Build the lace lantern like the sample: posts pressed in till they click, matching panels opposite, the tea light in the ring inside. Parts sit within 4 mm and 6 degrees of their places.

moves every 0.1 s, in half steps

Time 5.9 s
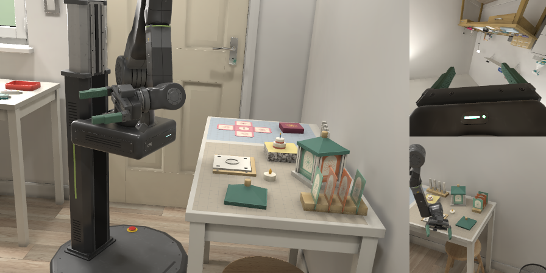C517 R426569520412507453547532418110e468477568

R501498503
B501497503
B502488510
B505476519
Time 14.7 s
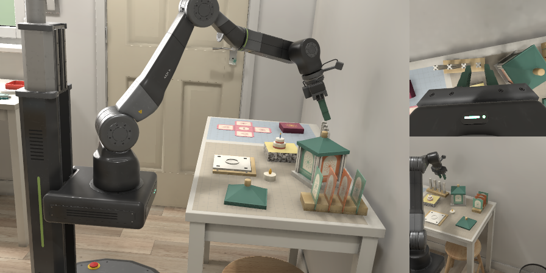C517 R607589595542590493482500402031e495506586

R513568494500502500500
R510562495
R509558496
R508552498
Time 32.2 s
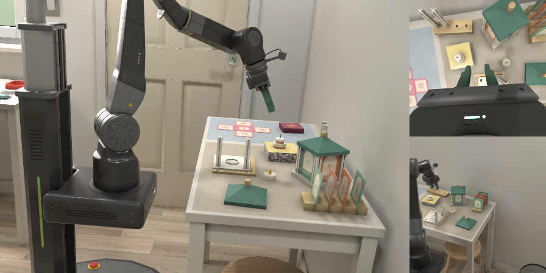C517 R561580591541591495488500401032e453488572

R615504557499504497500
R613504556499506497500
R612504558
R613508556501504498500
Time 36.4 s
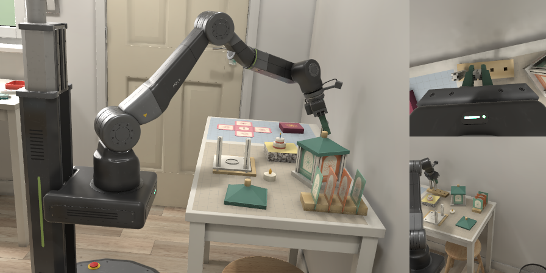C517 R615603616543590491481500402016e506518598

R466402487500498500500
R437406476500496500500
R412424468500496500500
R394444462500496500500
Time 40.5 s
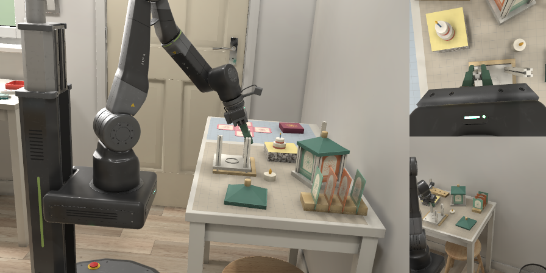C517 R543609590544590497493500400016e458490576

hold
R498502499
hold
hold
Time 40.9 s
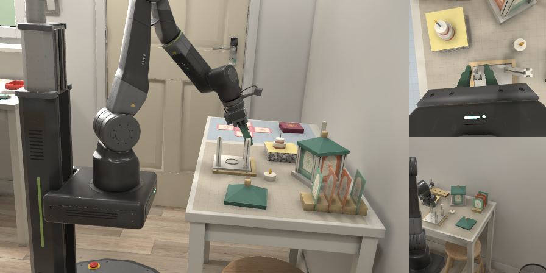C517 R543610590544590497493500400040e458490576

hold
hold
hold
R500466500
R504432500
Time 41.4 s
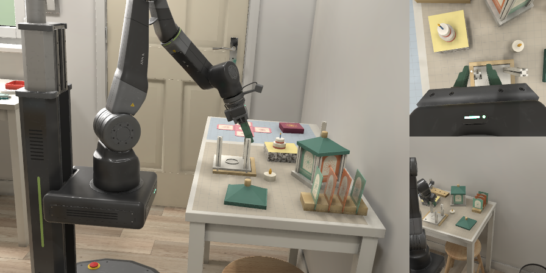C517 R544605590544590497493500400041e456489575

R520412505
R547410512500502500500
R580434522500504500500
R605464531500506500500
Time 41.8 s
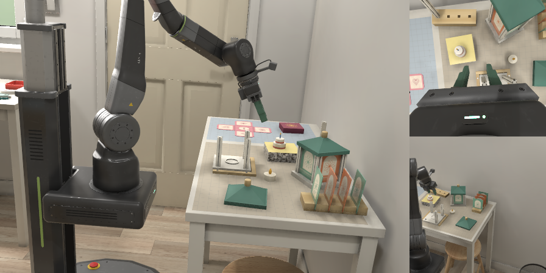C517 R556589594544590497492500400041e453489573

R618492536499506502500
R618506541500506500500
R615510550500506500500
R609510559500506500500
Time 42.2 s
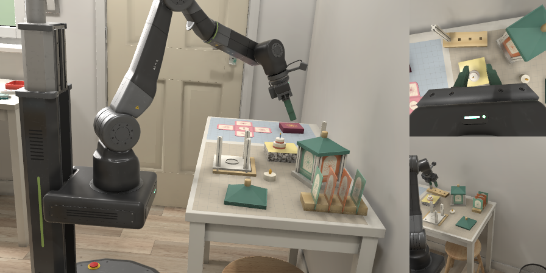C517 R582590604542591494487500401041e475496583

R605510566501506498500
R603510569501506498500
R598508573
R592508572501504498500
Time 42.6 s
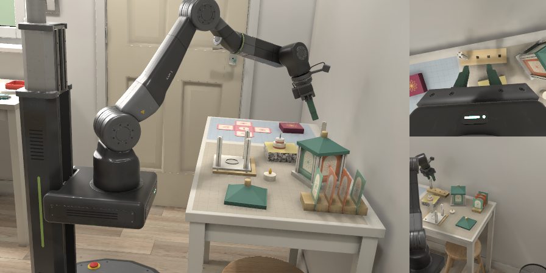C517 R605592620541591493483500401041e495509595

R572506559501504498500
R550504542
R524498519
R507496504
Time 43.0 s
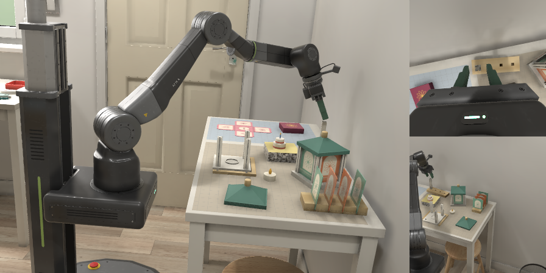C517 R614594628541591492481500402041e505519603

hold
hold
hold
R497498498
R499510497
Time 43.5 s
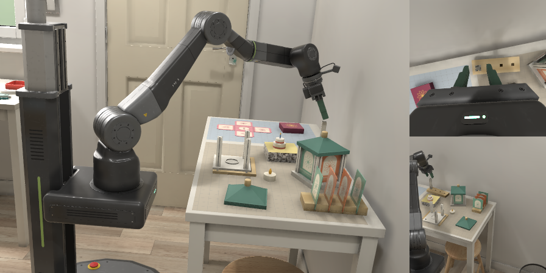C517 R614594628542590492482500402041e505519603

R504530498
R508546495
R508550495
R507548497
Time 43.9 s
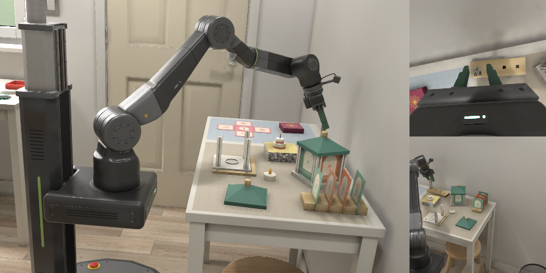C517 R616604627542591492482500402041e508523603

R505540499
R504528498
hold
R498500499
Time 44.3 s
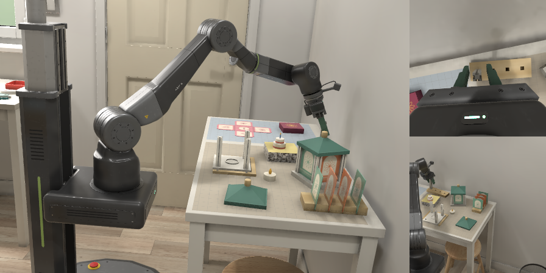C517 R617609627542591492482500402041e510525604

R498498499500500500460
hold
hold
hold
hold
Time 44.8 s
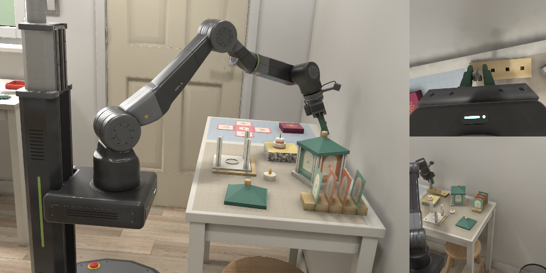C517 R617609627542591492481500402016e510525604

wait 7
R497496498
hold
hold
hold
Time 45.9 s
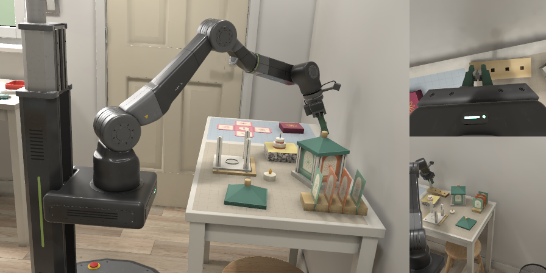C517 R617609627542591492482500402016e510525604

R497476498
R495450497
R485422493
R469408489
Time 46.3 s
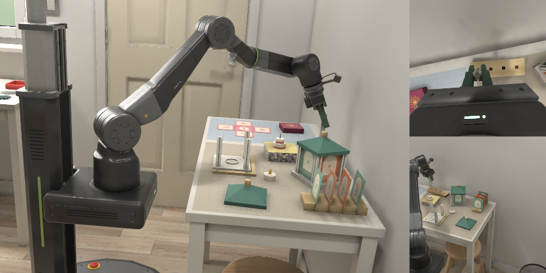C517 R616599627542591492482500402016e507521603

R442410479
R416426468500498500500
R400450461
R392470458499496502500
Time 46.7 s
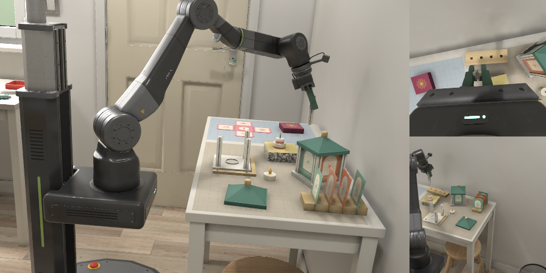C517 R599584621542590493483500402016e491506595

R388488458499496502500
R386498457500496500500
R386504457500496500500
R386506457499496502500
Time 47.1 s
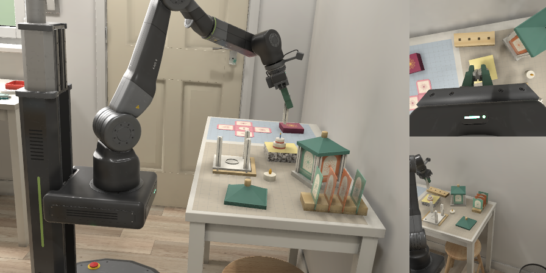C517 R575583612543590494486500401016e471494585

R386506457499496502500
R386508457502496501500
R386512457502496501500
R388516458499496502500
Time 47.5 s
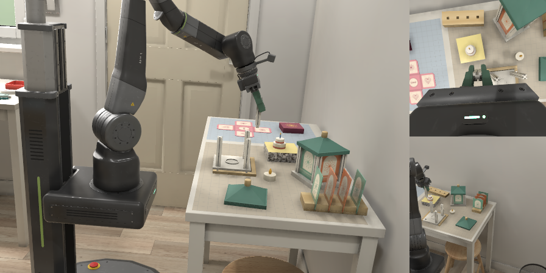C517 R550585602543590496489501401016e451488573

R391524460499496502500
R395536460499496502500
R407556465
R424570471500498500500
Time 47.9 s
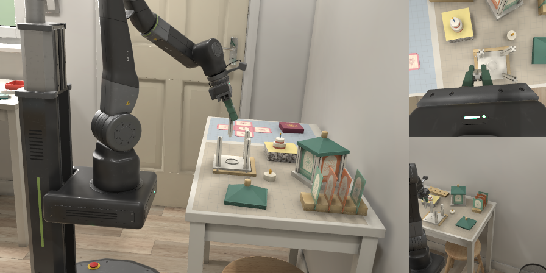C517 R527593594543590496492500400016e436487563

R454568484
R483556494
R497532498
R500510500
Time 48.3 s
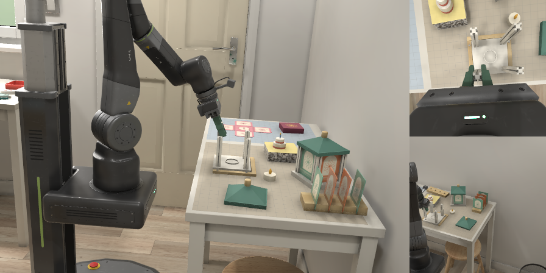C517 R521605592543590497493500400016e439487565

hold
hold
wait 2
R503500499
hold
